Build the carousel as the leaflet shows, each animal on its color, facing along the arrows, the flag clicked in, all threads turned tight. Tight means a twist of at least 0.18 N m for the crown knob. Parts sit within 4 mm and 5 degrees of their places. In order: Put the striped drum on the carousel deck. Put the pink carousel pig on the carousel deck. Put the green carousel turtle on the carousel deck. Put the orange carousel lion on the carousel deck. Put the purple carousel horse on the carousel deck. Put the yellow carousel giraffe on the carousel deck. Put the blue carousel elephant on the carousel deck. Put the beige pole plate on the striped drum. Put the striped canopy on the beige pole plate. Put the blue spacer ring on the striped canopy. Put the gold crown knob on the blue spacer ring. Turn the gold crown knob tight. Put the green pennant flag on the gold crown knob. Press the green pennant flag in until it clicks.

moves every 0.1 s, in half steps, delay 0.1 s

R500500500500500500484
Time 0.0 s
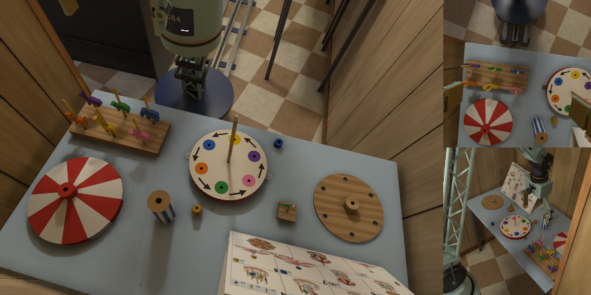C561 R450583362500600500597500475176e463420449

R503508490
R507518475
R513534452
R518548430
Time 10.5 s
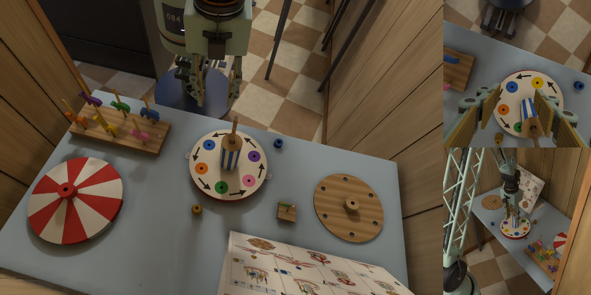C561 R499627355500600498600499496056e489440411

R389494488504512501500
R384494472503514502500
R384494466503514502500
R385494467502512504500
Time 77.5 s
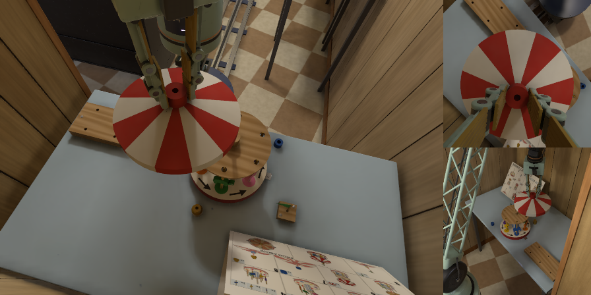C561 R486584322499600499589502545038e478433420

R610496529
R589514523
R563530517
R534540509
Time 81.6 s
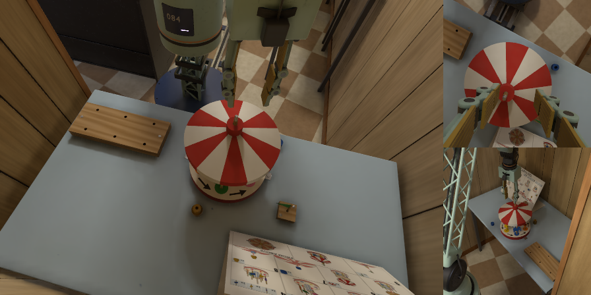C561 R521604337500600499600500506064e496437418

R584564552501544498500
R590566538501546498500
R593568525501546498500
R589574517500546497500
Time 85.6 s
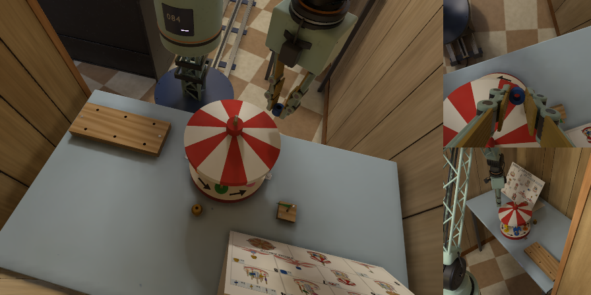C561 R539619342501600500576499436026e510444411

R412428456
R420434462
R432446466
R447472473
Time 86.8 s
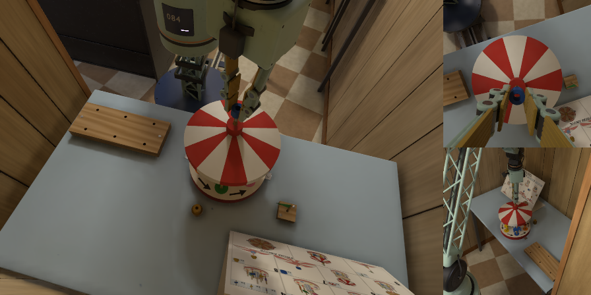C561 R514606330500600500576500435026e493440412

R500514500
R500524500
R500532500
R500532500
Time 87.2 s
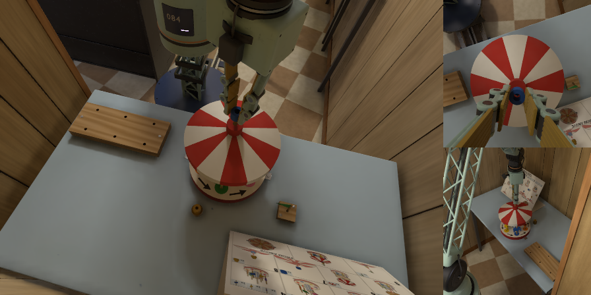C561 R514610330500600501576501435026e494442410

R500532500
R500526500
R500516500
hold
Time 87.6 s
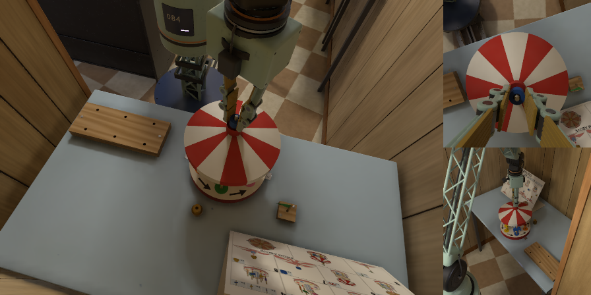C561 R514616330500600501576501435027e494444406

hold
R500500500500500500520
hold
hold
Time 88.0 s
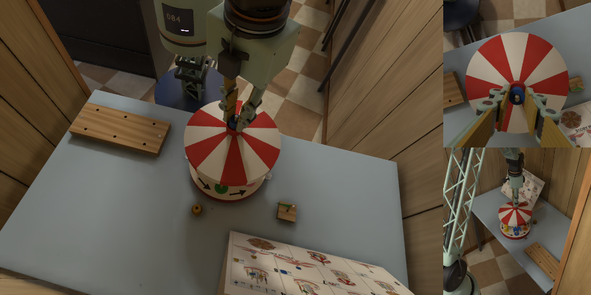C561 R514616330500600500576500435027e494444407

hold
hold
hold
R500498500
R498482499500496500500
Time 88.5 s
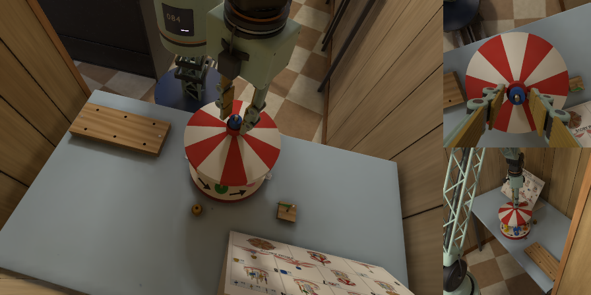C561 R514616330500600500576500435047e494444407

R497464495500492500500
R489458481500488500500
R479470463500486500500
R464500443500482500500
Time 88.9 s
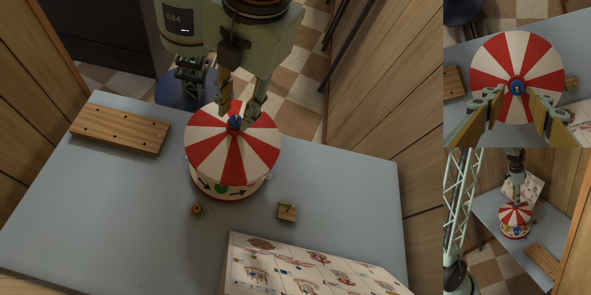C561 R512609327500600500581500441047e493442409

R455528425500480500507
R449548413500476500500
R444556410500474500500
R445562412497474500500
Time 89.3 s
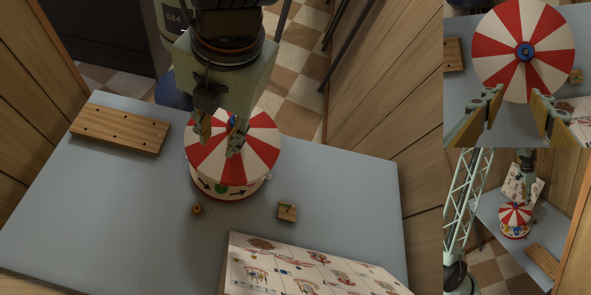C561 R502615310500600501590500456054e488450398

R449572416494474501500
R460590438494474501500
R474606459494476501500
R488618480493482502500
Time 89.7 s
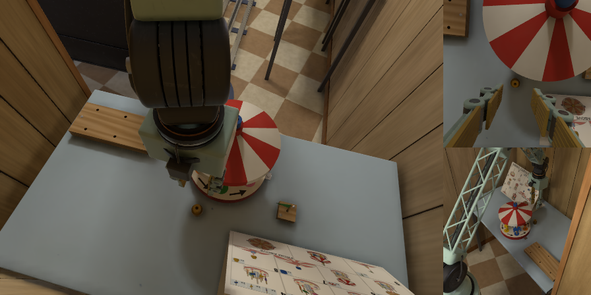C561 R492632295501600503597500474054e483466381

R497618495493488502500
R500610503496494502500
R500594503496498502500
R500570500
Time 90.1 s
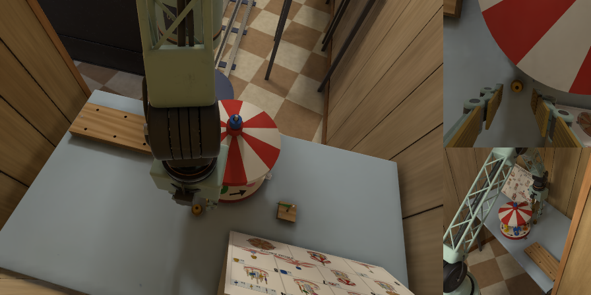C561 R491657293500600502598500482054e484481369

R500546500
R500522500
R502506501
hold
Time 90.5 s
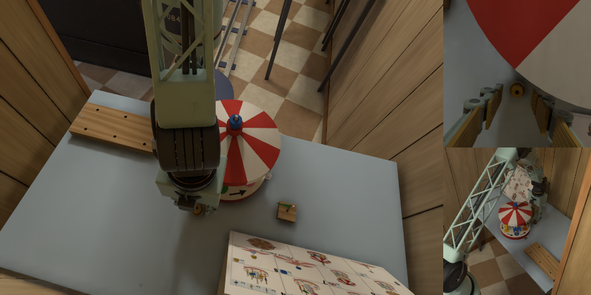C561 R491666293500600501598500482054e484488364

hold
R500512500
R500526500
R500538500
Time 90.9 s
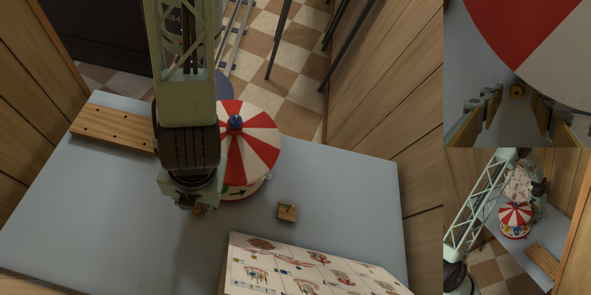C561 R492667293500600500598500482054e484488364

R499538502
R500534500
R500524500498500499469
R500514500
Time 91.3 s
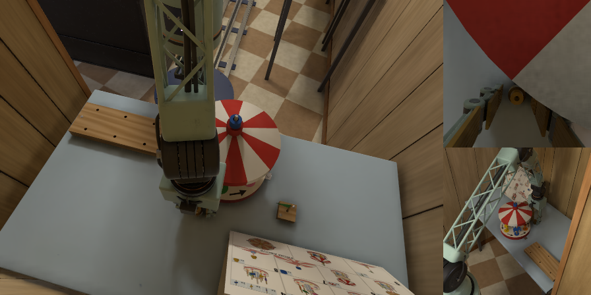C561 R492675293500600500598500482054e485493361

hold
hold
hold
hold
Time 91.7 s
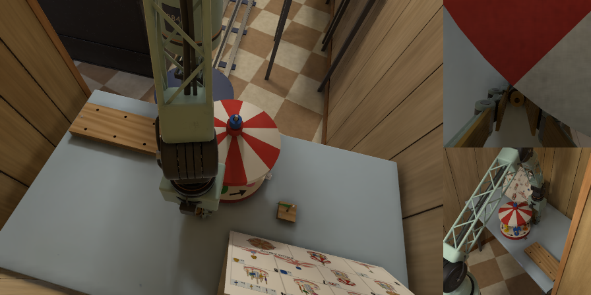C561 R491676293500600500598500482031e485495360

R500496500
R500480500
R500460500
R500432500
R500410500
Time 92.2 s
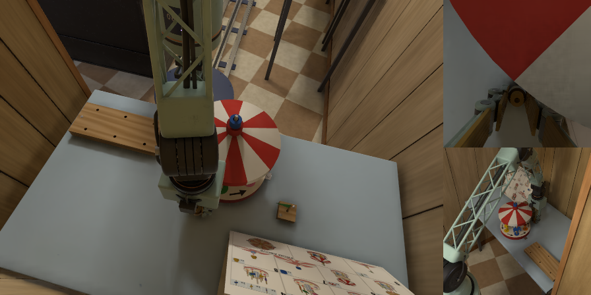C561 R491670293500600499598500482031e484488364

R500402500
R500408500503498500500
R500424500504484501500
R500440500502468501500
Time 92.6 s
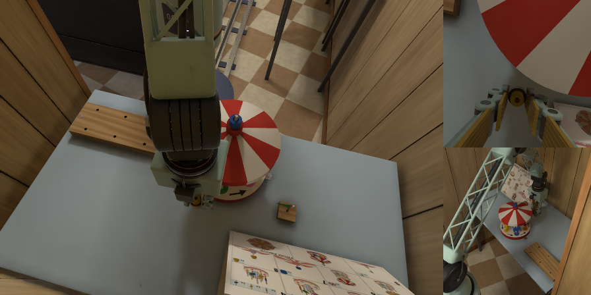C561 R491649293500600499599500484031e483475373

R500448497502450501500
R500440497502434501500
R500436500503426500500
R500438500503426500500
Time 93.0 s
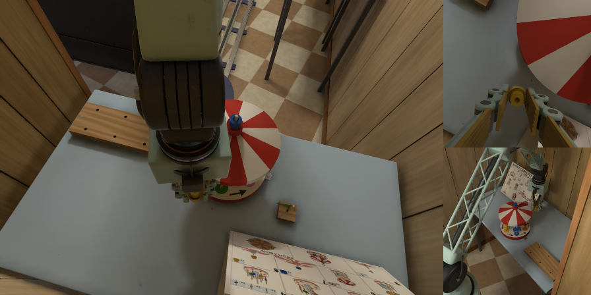C561 R491638293500600499598500520031e483470377

R500438500502426501500
R502436501502424501500
R503436505500424500500
R505440509501424498500
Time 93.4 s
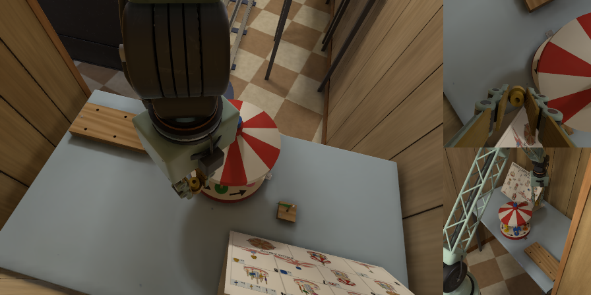C561 R492624294500600500571501571031e483463383

R512444520503426500500
R520452529502426501500
R526462541502424501500
R528470548502424501500
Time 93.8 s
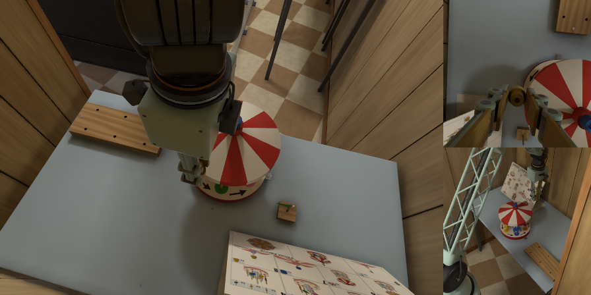C561 R494612298500600499520501598031e483455391

R531476551503426500500
R531478551503426500500
R531480551503424500500
R532480553503424500500
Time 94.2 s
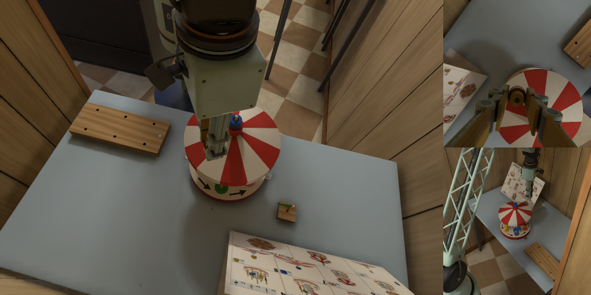C561 R501606308500600499462501593031e487447401

R530480552503426500500
R531480551503426500500
R531482551504426501500
R531488551504426501500
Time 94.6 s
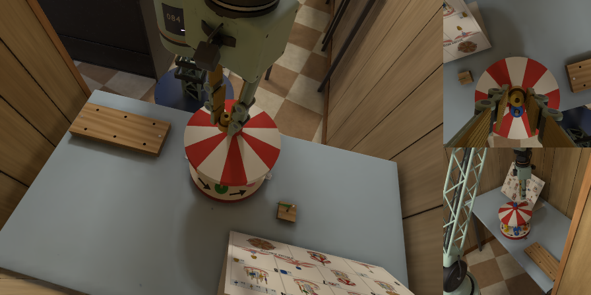C561 R508601320500600498418501557031e490441410

R526506541503432500500
R518524529504442498500
R507532513504458498500
R502526504501476498500
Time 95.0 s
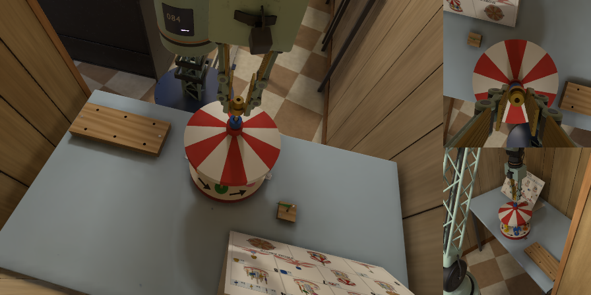C561 R513602329499600499400499508031e492438414

R500514500501490498500
hold
R500500500500500500500
hold
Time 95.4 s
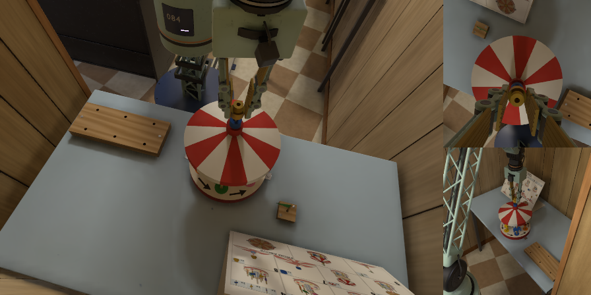C561 R513606330500600501400500496031e493440412

hold
R502508501
R502518501
R500522500
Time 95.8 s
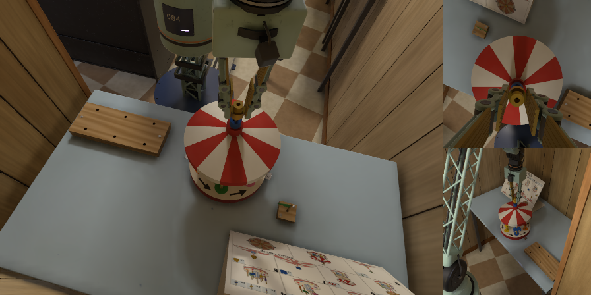C561 R514607330500600500400500496031e493441411

R498518499
R500510500
R500504500498504499500
R500502500498528499500
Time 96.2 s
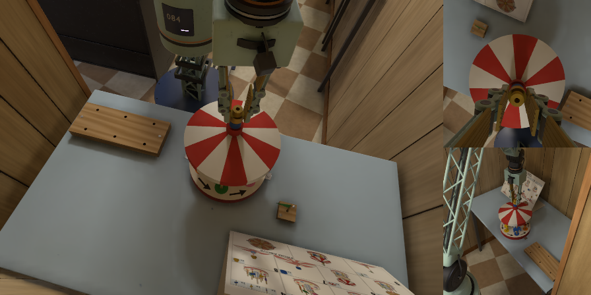C561 R514610330500600500400500496031e494442410

R500502500500554500500
R500502500502568501500
R500502500500576500500
R500502500500578500500
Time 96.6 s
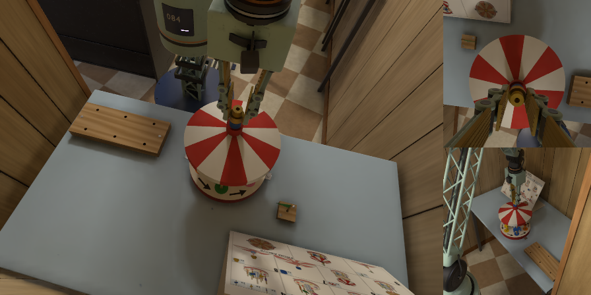C561 R514610330500600500405500531031e493441410

R500502500500578500500
R500502500500578500500
R500502500500578500500
R500502500500578500500
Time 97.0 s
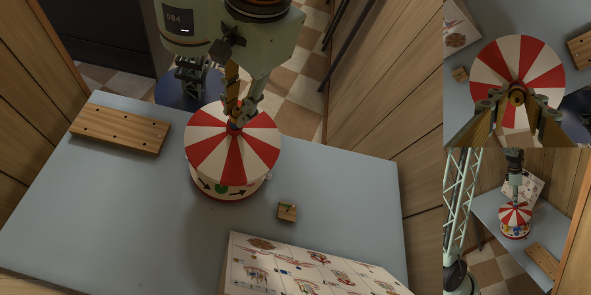C561 R514610330500600500440500580031e493441410

R500502500500578500500
R500502500500576500500
R500502500500578500500
R500502500500578500500
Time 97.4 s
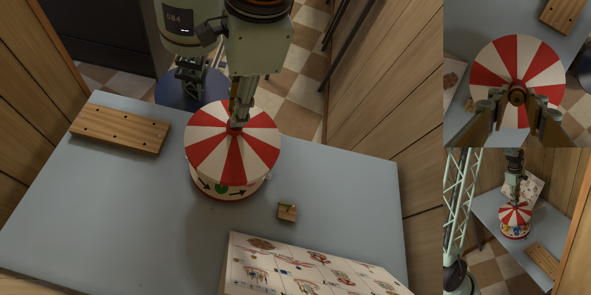C561 R514610330500600500503500600031e494441410

R500502500500578500500
R500502500500578500500
R500502500500576500500
R500502500500578500500
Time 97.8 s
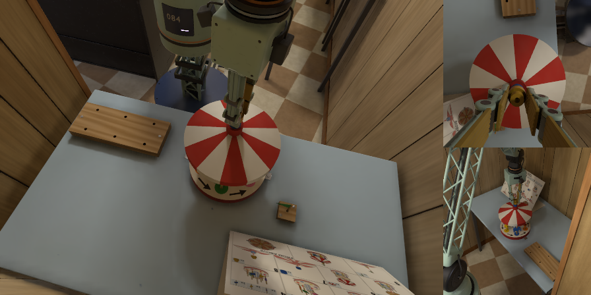C561 R514610330500600500553500585031e494442410

R500502500498578499500
R500502500498578499500
R500502500500578500500
R500502500503576500500
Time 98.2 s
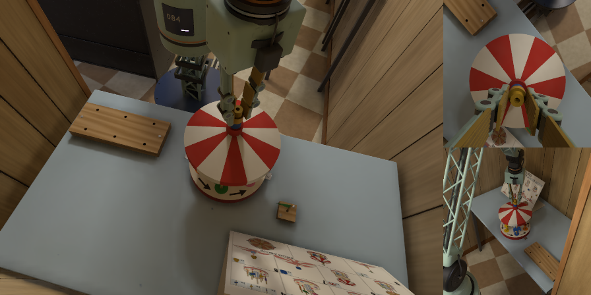C561 R514610330500600499592500539031e493441410

R500502500500576500500
R500502500500578500500
R500502500500578500500
R500502500500578500500
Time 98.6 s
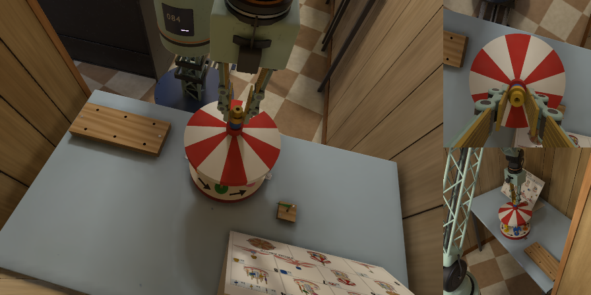C561 R514610330500600500598500481031e494441410

R500502500500578500500
R500500500500578500500
R500500500501578498500
R500500500500578500500
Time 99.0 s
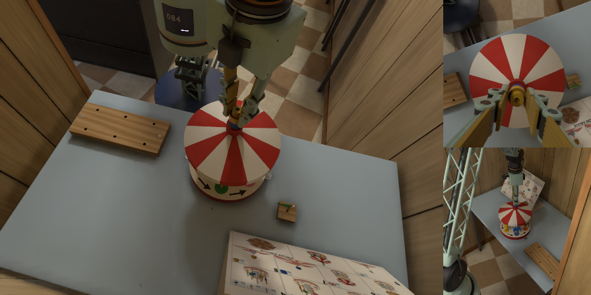C561 R514610330500600500570500428031e494442410

R500500500500578500500
R500500500500576500500
R500500500498576499500
R500500500500578500500
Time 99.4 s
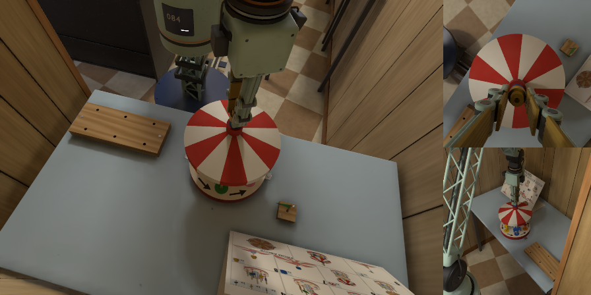C561 R514611330500600500517500401031e494442410

R500500500500578500500
R500500500500578500500
R500500500498578499500
R500500500500576500500
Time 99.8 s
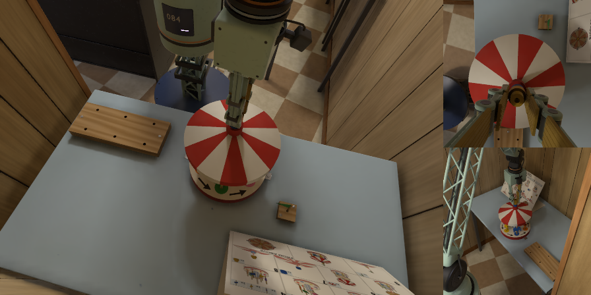C561 R514611330500600500458500409031e494442410

R500500500500574500500
R500500500500566500500
R500500500500550500500
R500500500500524500500
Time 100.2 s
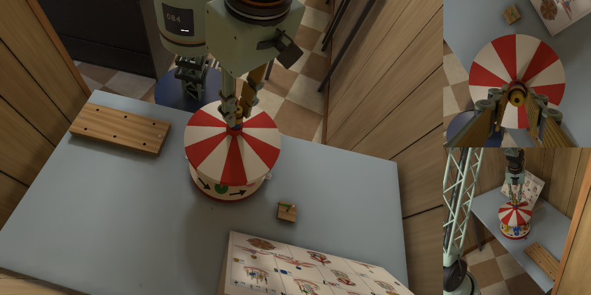C561 R514611330500600500414500450031e493442410

R500500500500506500500
hold
hold
R500500500500502500512
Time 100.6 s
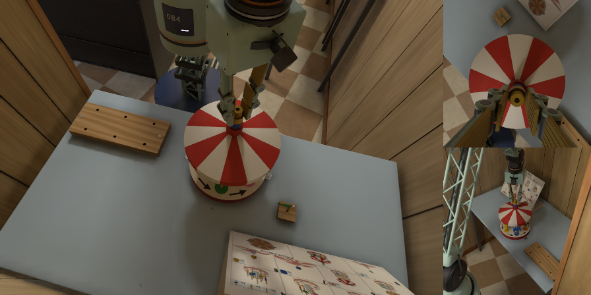C561 R514611330500600500410500455031e493442410

hold
hold
hold
R500500500500488500500
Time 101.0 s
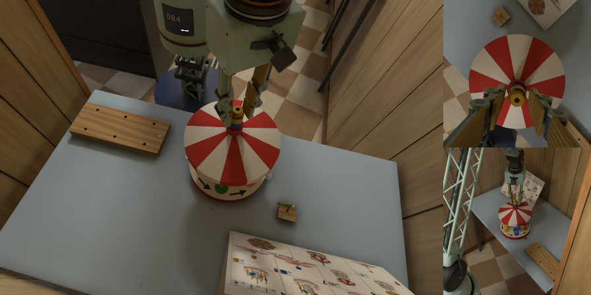C561 R514611330500600500410500456043e493442410

R500500500500462500500
R500500500500438500500
R500500500500426500500
R500500500500422500500
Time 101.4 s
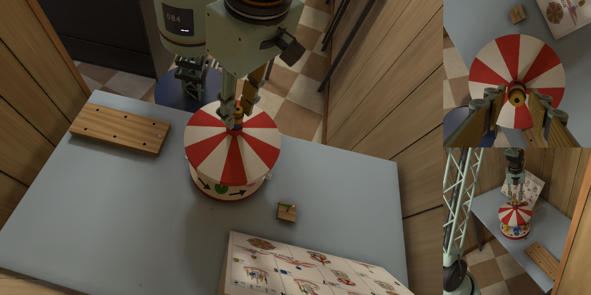C561 R514611330500600500430500429043e493442410

R500500500500420500500
R500500500500420500500
R500500500500420500500
R500500500500420500500
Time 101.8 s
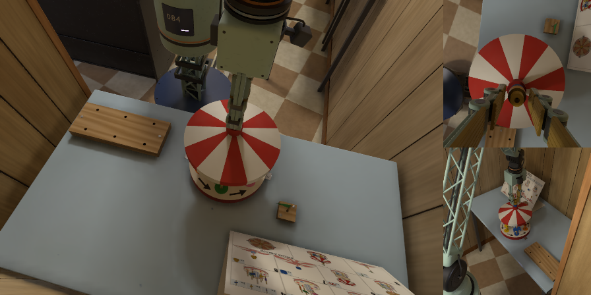C561 R514611330500600500484500401043e494442410

R500502500500420500500
R500502500500420500500
R500500500500420500500
R500500500500420500500
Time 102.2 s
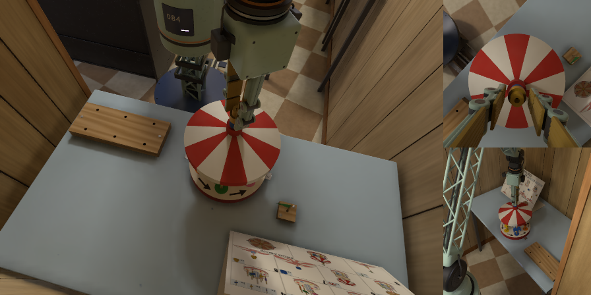C561 R514611330500600500545500411043e494442410

R500500500500420500500
R500500500500420500500
R500500500500422500500
R500500500500422500500
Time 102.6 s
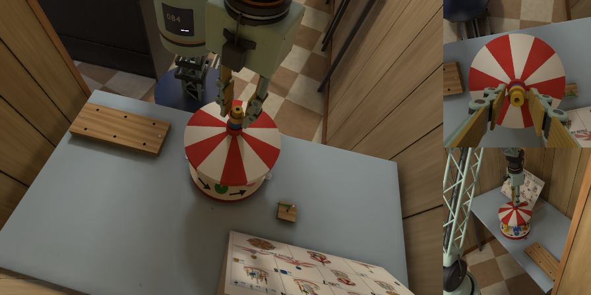C561 R514611330500600500592500460043e493442410

R500500500500420500500
R500500500500420500500
R500500500500420500500
R500502500500420500500
